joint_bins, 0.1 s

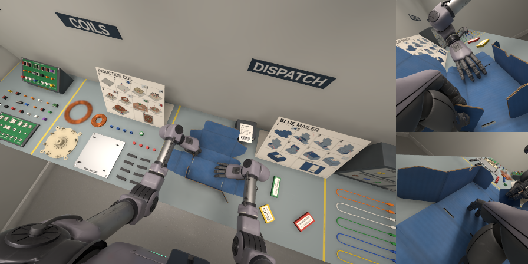R joints 3 -4 75 32 -85 -102, 345 -142 857, -2 -1 -100, -14 99 -1, 96, tips 15 -38 106, 29 133 104, 5 134 105, -19 133 102, -45 124 82. L joints 10 -4 76 43 -89 -82, 402 94 920, -15 -18 -97, -12 98 -16, 0, tips 14 -42 124, 21 -53 125, 5 -55 125, -12 -42 57, -27 -39 53. Torso joints 700. Base. Camera 214 15 1788, 35 10 -93, 28 -96 0

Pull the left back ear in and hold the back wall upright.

128 128 128 128 128 128 255 128 128 128 128 128 128 128 128 128 128 128 128 128 128 128 123 128 135 127 131 124 0 128 128 128 128 128 128 128 128 128 128 128 128 128 128 128 128 128 128 128
